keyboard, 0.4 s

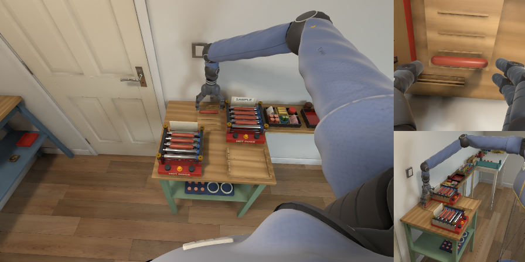R 79 795 842, 0 100 -1, -100 0 3, 127, tips 0 -76 177, 15 73 179, -15 74 179. Base. Head -19 51. Camera 865, 0 78 63, 100 0 0

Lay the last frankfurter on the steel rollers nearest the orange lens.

> d1 f3 w1 x1
